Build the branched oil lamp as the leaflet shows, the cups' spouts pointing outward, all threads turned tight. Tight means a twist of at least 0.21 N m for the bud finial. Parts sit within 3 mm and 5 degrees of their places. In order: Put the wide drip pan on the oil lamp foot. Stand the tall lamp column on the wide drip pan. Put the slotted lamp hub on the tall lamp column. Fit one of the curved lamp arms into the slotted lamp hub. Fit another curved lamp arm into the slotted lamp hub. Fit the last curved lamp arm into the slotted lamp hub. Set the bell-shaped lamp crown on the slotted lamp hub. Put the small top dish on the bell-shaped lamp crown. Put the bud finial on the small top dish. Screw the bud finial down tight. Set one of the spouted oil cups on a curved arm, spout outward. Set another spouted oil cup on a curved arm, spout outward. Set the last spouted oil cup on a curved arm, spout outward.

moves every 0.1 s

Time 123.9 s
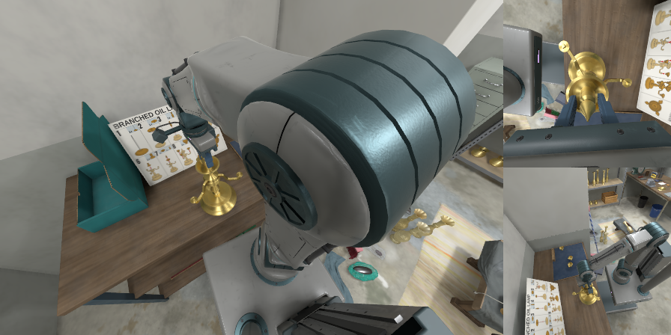C552 R462602337500600500437500578035e510516268 E475552

R500499501500440500500
R500499500500440500500
R500500500500440500500
R500500500500440499500
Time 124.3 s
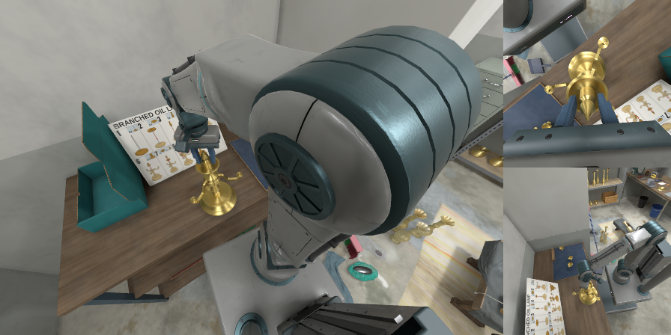C552 R462602337500600500401500490035e512516270 E475552

R500500500500440499500
R500500500500440500500
R500500500500440500500
R501500500500440499500
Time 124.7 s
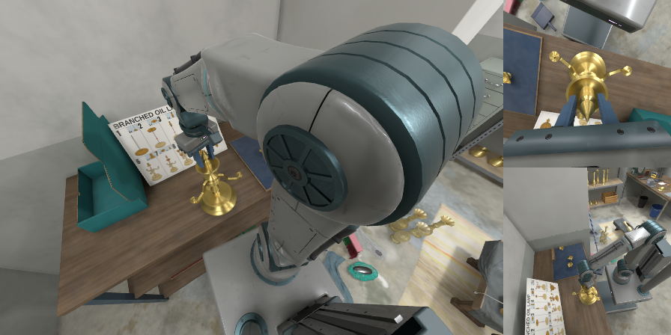C552 R462602337500600500445500416035e513516271 E475552

R500500500500440499500
R500500500500440500500
R500500500500440500500
R500500500500440500500
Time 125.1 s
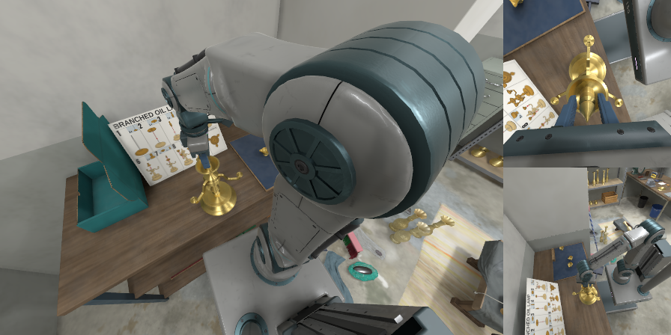C552 R462602337500600500530500405035e514516272 E475552

R500500500500439499500e499500499
R500500500500439499500
R500500500500440500500
R500500500500440500500
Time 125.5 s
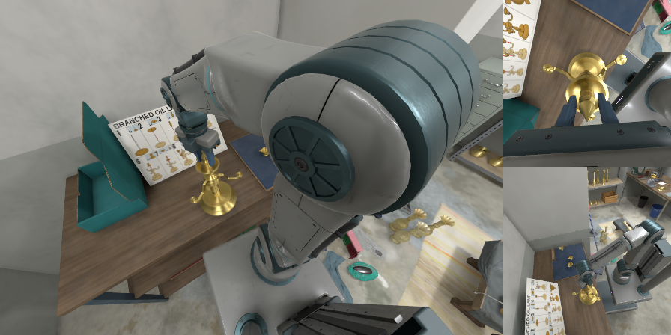C552 R462602337500600500593500464035e514516272 E475552

R501500500500440500500
R500500500500446500500
R500500500500456500500
R500500500500471500500
